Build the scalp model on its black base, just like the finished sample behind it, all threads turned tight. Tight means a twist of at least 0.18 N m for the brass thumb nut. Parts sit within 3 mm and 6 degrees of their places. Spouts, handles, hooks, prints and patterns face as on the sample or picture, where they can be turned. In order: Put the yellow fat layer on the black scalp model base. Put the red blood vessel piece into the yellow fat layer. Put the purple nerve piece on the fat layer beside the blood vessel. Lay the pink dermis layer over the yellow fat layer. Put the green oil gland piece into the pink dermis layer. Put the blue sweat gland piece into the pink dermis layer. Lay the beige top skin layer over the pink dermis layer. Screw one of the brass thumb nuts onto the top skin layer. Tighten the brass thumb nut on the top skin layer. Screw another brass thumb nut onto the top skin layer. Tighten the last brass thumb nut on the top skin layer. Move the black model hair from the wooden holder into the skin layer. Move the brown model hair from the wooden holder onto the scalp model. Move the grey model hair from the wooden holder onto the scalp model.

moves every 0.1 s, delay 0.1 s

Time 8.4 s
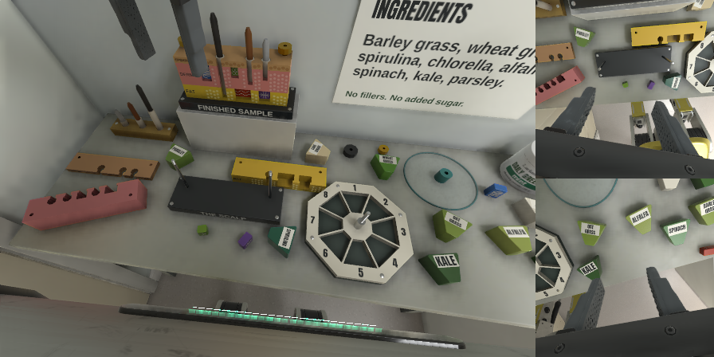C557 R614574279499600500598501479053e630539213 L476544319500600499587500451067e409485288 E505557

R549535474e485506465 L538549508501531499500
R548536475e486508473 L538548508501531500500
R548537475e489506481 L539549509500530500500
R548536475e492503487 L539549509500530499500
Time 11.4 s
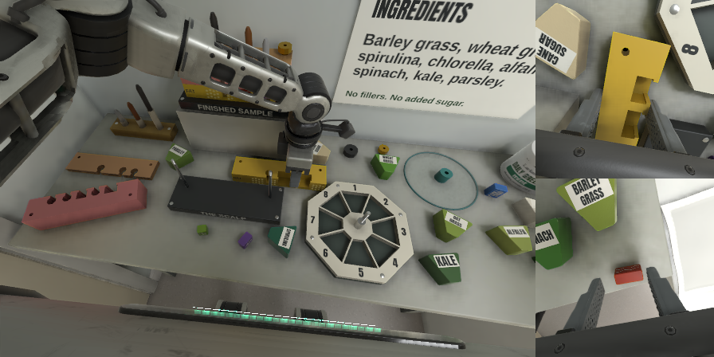C557 R658610256500600500598500478053e621543195 L519616328500600500486500401051e456527315 E505557

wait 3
R502503498500502500500 L500494500
R503506496500503500500 L500485500
R502508496500503500500 L499469500e495479500
R501509497500502500500e499503500 L496455498e490470499
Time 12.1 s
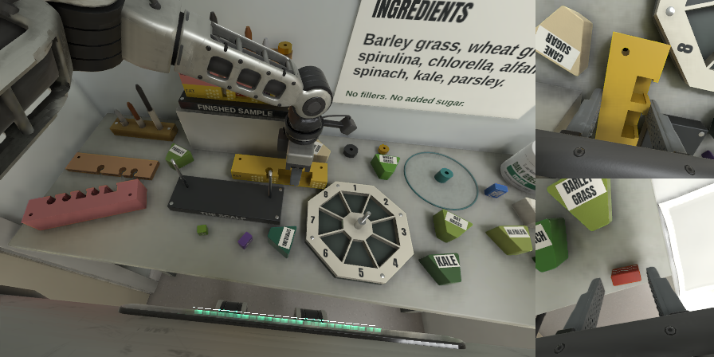C557 R659612255500600500597500475053e621543195 L519612328500600500486500401051e456526315 E505557

R501507499 L491445495e483464497
R501505499500499500500 L484442492e476465495
R500502500 L477443488e470465492
R500502500500500500460 L469448484e464468489
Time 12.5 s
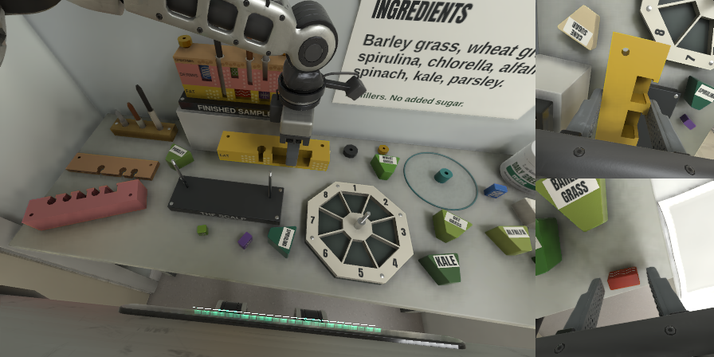C557 R659615254500600500597500475053e621544195 L514589325500600500486500401051e448511313 E505557

R500501500500501500460 L461461479e457473486
R500500500500501500462 L455477477e454482485
L459498478e460494488
L467513483e471503492
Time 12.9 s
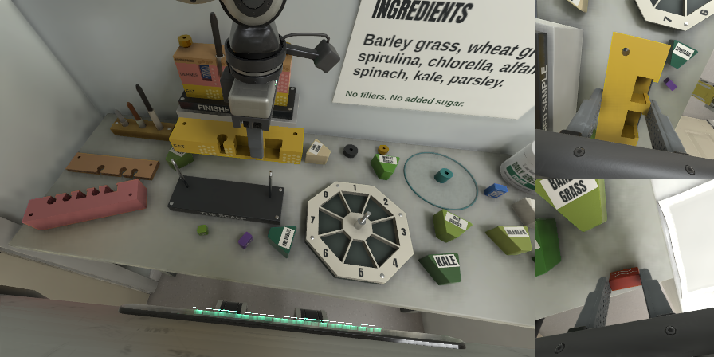C557 R659615254500600500597500474037e621544195 L497575316501600501486501401051e430500308 E505557

L479519489e485508497
L490517495500499501500e493506500
L497512498
L499506499
